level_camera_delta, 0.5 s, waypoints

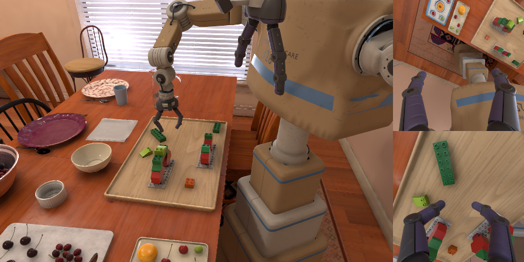R -124 603 952, 0 100 0, 92 0 39, 52, tips 0 -35 146, 0 34 146. L 114 181 482, 0 100 0, -34 0 94, 126, tips 0 75 146, 0 -74 147. Base. Camera 695, -1 55 84, 100 1 0

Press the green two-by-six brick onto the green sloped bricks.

R440534553500478501501t500499500i500500500 L500500500500500500500 B500500500
